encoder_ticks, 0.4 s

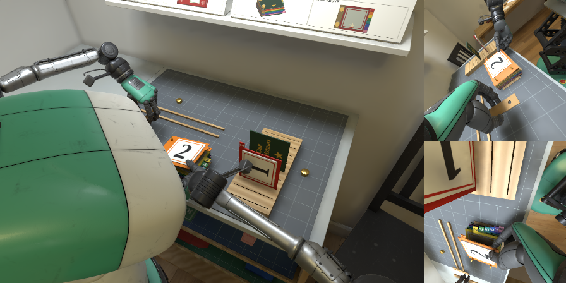R joints 94 17 -92 121 -124 51 30, 357 220 71, 16 98 -13, 3 -14 -99, 0, tips 15 39 124, 16 55 125, 6 45 63, -10 43 56, -22 42 51. L joints 68 116 -62 105 140 -73 -81, 351 467 87, 0 0 -100, -42 91 0, 20, tips 15 -28 125, 23 -63 126, 6 -64 125, -10 -42 58, -22 -41 52. Torso joints 161. Base. Camera 142 -237 667, 38 59 -71, 81 -59 -6
3119,2242,1004,3427,641,2627,2390,0,15,39,124,16,55,125,6,45,63,-10,43,56,-22,42,51,2825,3363,1346,3244,3636,1212,1130,20,15,-28,125,23,-63,126,6,-64,125,-10,-42,58,-22,-41,52,161,0,0,2048

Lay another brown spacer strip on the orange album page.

3116,2244,1002,3427,638,2625,2389,0,16,36,124,16,59,125,6,45,63,-10,42,56,-22,42,50,2827,3363,1354,3242,3636,1204,1135,5,16,-33,124,23,-60,125,6,-63,125,-10,-41,60,-21,-41,53,161,0,0,2048
